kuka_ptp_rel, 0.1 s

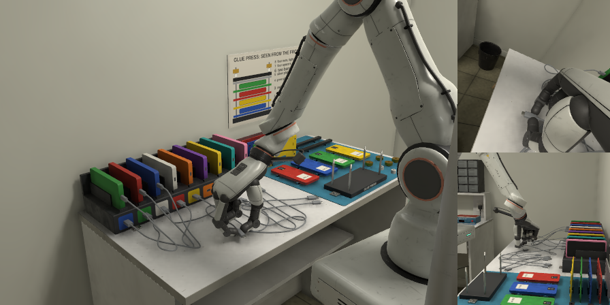R joints -1 25 123 -107 -57 69, 472 151 11, -9 5 -99, 13 99 4, 0, tips 25 52 154, 26 80 156, 9 64 89, -14 60 80, -31 59 72. Torso joints 518. Base. Camera -317 684 572, 79 -51 -34, -55 -84 -2

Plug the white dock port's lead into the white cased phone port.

PTP_REL {A1 -0.47, A2 -2.38, A3 3.00, A4 3.86, A5 4.25, A6 -2.15}
SET_ring({ring_x -0.9, ring_y 1.5, ring_z -0.8})
